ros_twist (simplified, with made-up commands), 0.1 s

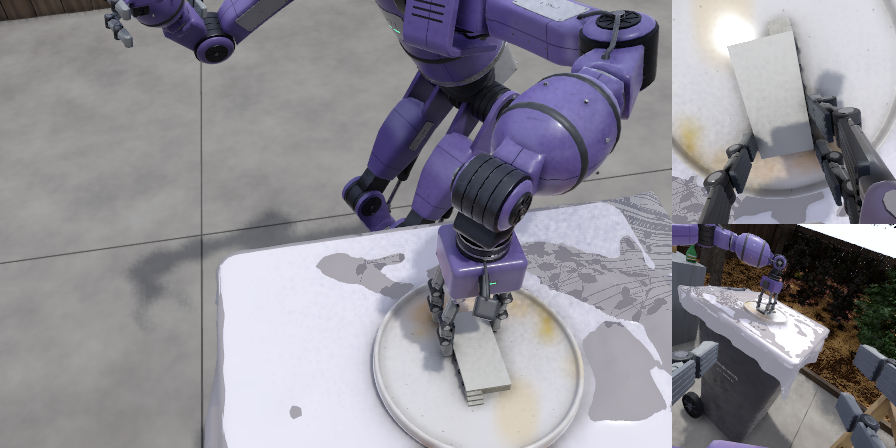R 538 -42 1219, 1 99 -15, 99 2 17, 128. L 446 644 1044, 1 0 -100, 90 -44 0, 61. Camera 845 980 1803, -35 -58 -74, -82 56 -5

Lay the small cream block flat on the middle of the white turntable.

right_twist: {linear: {x: 0.000, y: 0.000, z: 0.000}, angular: {x: 0.00, y: 0.00, z: 0.00}}
right_gripper: {position: 0.128}
left_twist: {linear: {x: 0.000, y: 0.000, z: 0.000}, angular: {x: 0.00, y: 0.00, z: 0.00}}
left_gripper: {position: 0.078}
